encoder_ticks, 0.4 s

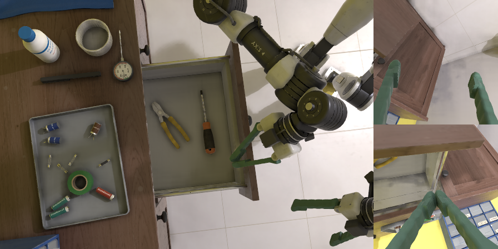R joints 85 22 -73 113 27 -109 74, 652 -135 274, 68 -22 -70, 48 86 19, 0. L joints 56 -7 -16 112 5 -104 13, 650 120 246, 47 -17 -87, 5 98 -17, 124. Torso joints 316. Camera 743 -234 1147, -9 -6 -99, -62 78 1
3019,2294,1217,3337,2360,813,2889,0,2686,1974,1864,3321,2105,865,2192,124,316

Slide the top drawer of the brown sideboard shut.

3064,2290,1010,3400,2325,815,3114,0,2687,1974,1863,3322,2105,864,2193,124,316
